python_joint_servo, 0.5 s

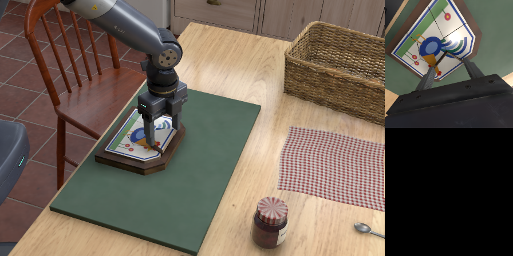R joints -31 45 88 0 46 -116, 459 242 65, 1 1 -100, 54 84 1, 72. Torso joints 479. Base. Camera 681 -682 849, -13 77 -63, 98 19 3
arm.servo_j([-0.544, 0.794, 1.530, 0.003, 0.808, -2.025])
arm.gripper.move(0.072)
torso.move(0.479)
base.move(0.000, 0.000, 0.000)

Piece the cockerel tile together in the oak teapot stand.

arm.servo_j([-0.548, 0.804, 1.541, 0.003, 0.788, -2.020])
arm.gripper.move(0.066)
